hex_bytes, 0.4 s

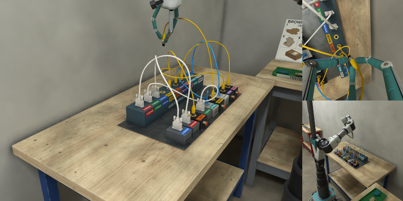R 54 215 1096, -8 90 44, -20 -45 87, 17, tips 0 -19 200, 12 6 201, -11 6 202. Base. Camera 532, 0 41 91, 100 0 0

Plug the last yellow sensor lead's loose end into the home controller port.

8047FE8068018077EDFDD800800800800800800800800800800800800
